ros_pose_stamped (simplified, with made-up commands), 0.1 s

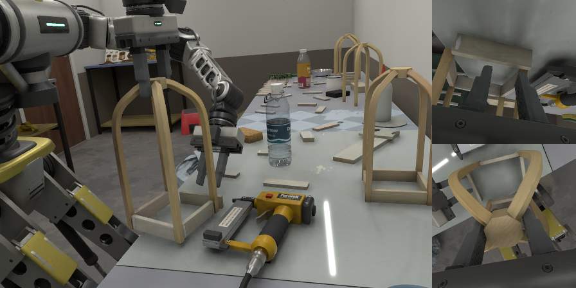R 323 -105 278, 0 0 -100, -48 -88 0, 44. L 389 -19 56, -25 -60 -76, 92 -38 0, 30. Base. Camera 474 -738 359, -8 95 -29, 99 5 -9
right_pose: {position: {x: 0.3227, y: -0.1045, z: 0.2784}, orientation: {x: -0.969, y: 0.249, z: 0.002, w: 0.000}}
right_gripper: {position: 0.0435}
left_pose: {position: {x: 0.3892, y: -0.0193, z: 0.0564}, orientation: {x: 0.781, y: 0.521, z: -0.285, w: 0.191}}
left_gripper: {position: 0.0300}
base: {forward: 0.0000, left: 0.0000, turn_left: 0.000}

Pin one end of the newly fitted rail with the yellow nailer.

right_pose: {position: {x: 0.3253, y: -0.0974, z: 0.2784}, orientation: {x: -0.969, y: 0.249, z: 0.002, w: 0.000}}
right_gripper: {position: 0.0338}
left_pose: {position: {x: 0.3891, y: -0.0192, z: 0.0563}, orientation: {x: 0.781, y: 0.521, z: -0.286, w: 0.191}}
